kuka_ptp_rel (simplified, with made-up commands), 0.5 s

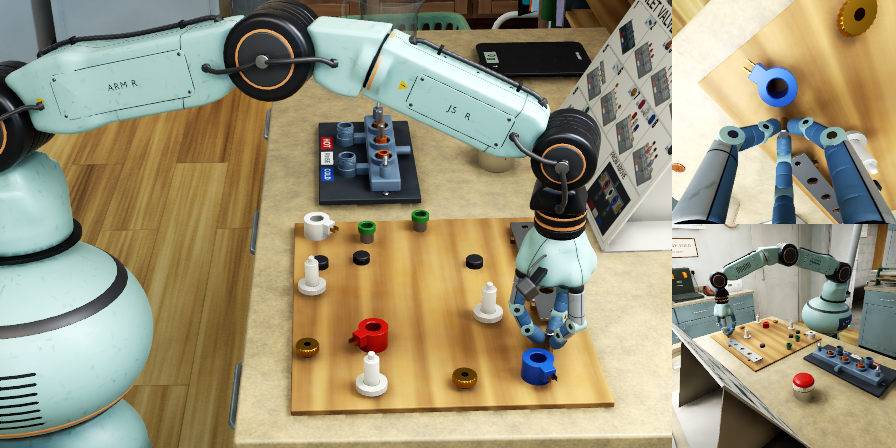R joints 103 69 44 8 68 -134, -182 -679 900, 0 -1 -100, 89 47 0, 9, tips 0 -13 147, 11 7 147, -11 6 147. Torso joints 287. Base. Camera -1285 -414 1697, 87 0 -50, -1 -100 -2

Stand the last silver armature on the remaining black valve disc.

PTP_REL {A1 -2.46, A2 -9.36, A3 9.34, A4 0.05, A5 -0.38, A6 5.27}
GRIP(0.0)
SET_thumb({thumb_x 0.0, thumb_y 11.7, thumb_z -5.8})
SET_index({index_x -12.6, index_y -6.7, index_z -7.2})
SET_middle({middle_x 12.6, middle_y -6.8, middle_z -7.2})
